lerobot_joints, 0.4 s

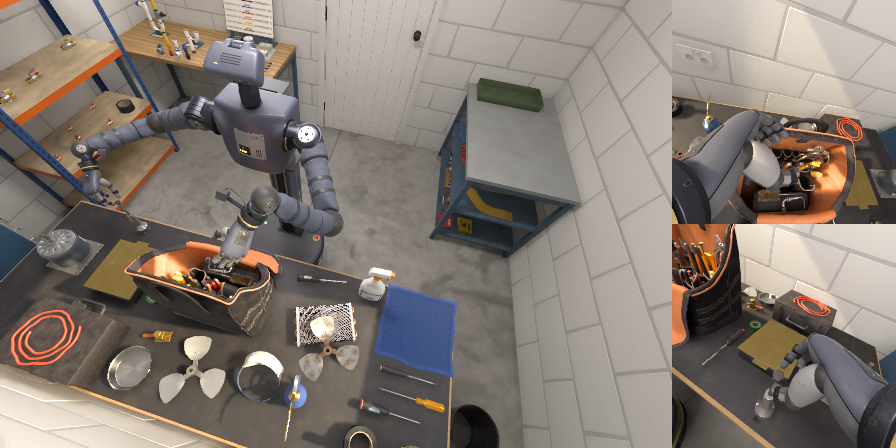R joints -19 61 34 78 104 -76 -36, 403 -559 246, -1 40 -92, 97 23 8, 15, tips 15 26 124, 15 69 126, 6 44 74, -10 41 66, -22 39 59. L joints 65 33 -25 105 62 -94 84, 586 128 539, 8 -76 -65, -93 -28 22, 49, tips 15 -15 124, 21 -79 125, 4 -79 126, -12 -80 122, -27 -82 109. Torso joints 758. Base. Camera 844 532 1250, -53 -12 -84, -29 95 5
{"right_j1.pos": -18.6, "right_j2.pos": 61.2, "right_j3.pos": 33.5, "right_j4.pos": 77.7, "right_j5.pos": 103.9, "right_j6.pos": -75.9, "right_j7.pos": -36.3, "right_grip.pos": 16, "right_thumb_x.pos": 15.1, "right_thumb_y.pos": 25.9, "right_thumb_z.pos": 124.0, "right_index_x.pos": 15.4, "right_index_y.pos": 69.1, "right_index_z.pos": 125.5, "right_middle_x.pos": 5.8, "right_middle_y.pos": 43.5, "right_middle_z.pos": 73.8, "right_ring_x.pos": -9.5, "right_ring_y.pos": 40.5, "right_ring_z.pos": 65.7, "right_little_x.pos": -21.6, "right_little_y.pos": 39.2, "right_little_z.pos": 59.3, "left_j1.pos": 64.9, "left_j2.pos": 32.8, "left_j3.pos": -25.1, "left_j4.pos": 104.8, "left_j5.pos": 62.0, "left_j6.pos": -93.6, "left_j7.pos": 83.9, "left_grip.pos": 51, "left_thumb_x.pos": 15.1, "left_thumb_y.pos": -14.9, "left_thumb_z.pos": 124.0, "left_index_x.pos": 21.0, "left_index_y.pos": -79.1, "left_index_z.pos": 125.1, "left_middle_x.pos": 4.1, "left_middle_y.pos": -79.3, "left_middle_z.pos": 125.6, "left_ring_x.pos": -12.4, "left_ring_y.pos": -79.8, "left_ring_z.pos": 121.6, "left_little_x.pos": -27.3, "left_little_y.pos": -82.2, "left_little_z.pos": 109.2, "t1.pos": 757.7, "forward.pos": 0.0, "left.pos": 0.0, "turn_left.pos": 0.0}

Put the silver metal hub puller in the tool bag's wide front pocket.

{"right_j1.pos": -19.7, "right_j2.pos": 62.1, "right_j3.pos": 33.7, "right_j4.pos": 83.2, "right_j5.pos": 99.1, "right_j6.pos": -75.3, "right_j7.pos": -46.6, "right_grip.pos": 18, "right_thumb_x.pos": 15.2, "right_thumb_y.pos": 23.9, "right_thumb_z.pos": 124.2, "right_index_x.pos": 15.4, "right_index_y.pos": 69.5, "right_index_z.pos": 125.0, "right_middle_x.pos": 5.7, "right_middle_y.pos": 43.6, "right_middle_z.pos": 73.7, "right_ring_x.pos": -9.5, "right_ring_y.pos": 39.9, "right_ring_z.pos": 65.1, "right_little_x.pos": -21.3, "right_little_y.pos": 39.4, "right_little_z.pos": 58.7, "left_j1.pos": 64.9, "left_j2.pos": 32.8, "left_j3.pos": -25.1, "left_j4.pos": 104.8, "left_j5.pos": 62.0, "left_j6.pos": -93.6, "left_j7.pos": 83.9, "left_grip.pos": 51, "left_thumb_x.pos": 15.2, "left_thumb_y.pos": -14.6, "left_thumb_z.pos": 124.0, "left_index_x.pos": 20.9, "left_index_y.pos": -79.6, "left_index_z.pos": 124.9, "left_middle_x.pos": 4.1, "left_middle_y.pos": -79.3, "left_middle_z.pos": 125.7, "left_ring_x.pos": -12.5, "left_ring_y.pos": -79.4, "left_ring_z.pos": 121.6, "left_little_x.pos": -27.2, "left_little_y.pos": -82.1, "left_little_z.pos": 109.2, "t1.pos": 757.7, "forward.pos": -0.1, "left.pos": 0.0, "turn_left.pos": 0.0}
